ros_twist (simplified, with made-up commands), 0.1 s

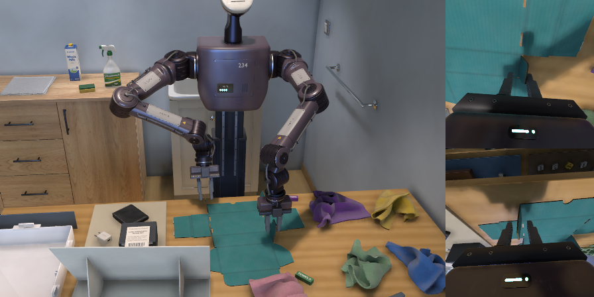R 386 -122 52, 50 4 -86, -8 100 0, 31. L 588 109 53, 0 0 -100, -8 100 0, 28. Base. Camera 1869 -144 1067, -88 5 -48, 5 100 1

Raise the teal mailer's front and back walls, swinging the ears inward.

right_twist: {linear: {x: 0.002, y: 0.006, z: -0.002}, angular: {x: 0.00, y: 0.00, z: 0.00}}
right_gripper: {position: 0.028}
left_twist: {linear: {x: -0.004, y: 0.005, z: -0.005}, angular: {x: -0.03, y: 0.01, z: 0.00}}
left_gripper: {position: 0.026}
cmd_vel: {linear: {x: 0.000, y: 0.000}, angular: {z: 0.00}}
